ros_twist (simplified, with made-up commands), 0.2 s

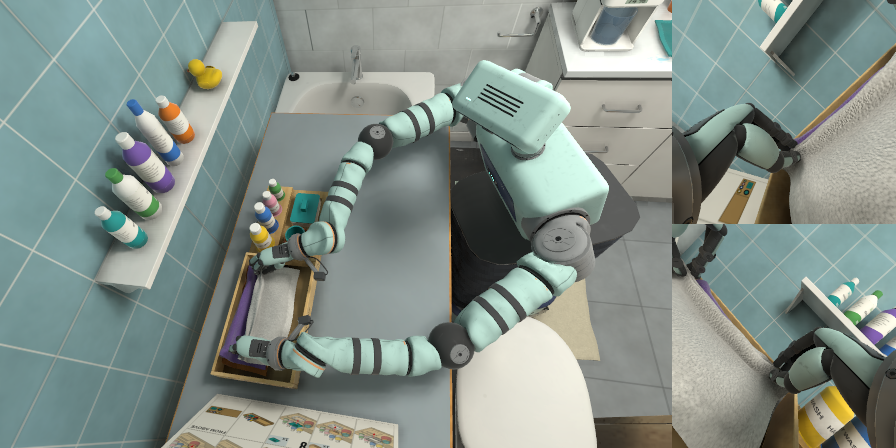R 806 66 871, 58 -3 -82, 81 -5 58, 4, tips 15 32 103, 18 49 105, 4 48 105. L 874 246 872, 55 -17 -82, -78 25 -58, 3, tips 13 -25 104, 18 -40 105, 5 -40 106. Base. Camera 599 461 1693, -1 -50 -86, -97 21 -11

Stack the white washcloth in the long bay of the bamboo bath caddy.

right_twist: {linear: {x: 0.036, y: -0.012, z: -0.026}, angular: {x: 0.00, y: -0.03, z: 0.00}}
right_gripper: {position: 0.000}
right_thumb: {thumb_x: 0.000, thumb_y: 0.000, thumb_z: 0.000}
right_index: {index_x: 0.000, index_y: 0.000, index_z: 0.000}
right_middle: {middle_x: 0.000, middle_y: 0.000, middle_z: 0.000}
left_twist: {linear: {x: 0.039, y: -0.015, z: -0.029}, angular: {x: -0.01, y: -0.01, z: -0.01}}
left_gripper: {position: 0.000}
left_thumb: {thumb_x: 0.000, thumb_y: 0.000, thumb_z: 0.000}
left_index: {index_x: 0.000, index_y: 0.000, index_z: 0.000}
left_middle: {middle_x: 0.000, middle_y: 0.000, middle_z: 0.000}
cmd_vel: {linear: {x: 0.000, y: 0.000}, angular: {z: 0.00}}
